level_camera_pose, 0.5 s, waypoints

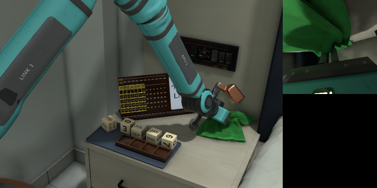R 320 686 1101, 58 63 51, -66 0 75, 8. Camera 706, 1 47 88, 100 -1 0
R580672525558563551434500575008

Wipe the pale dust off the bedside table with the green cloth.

R568672495557566549435500576005
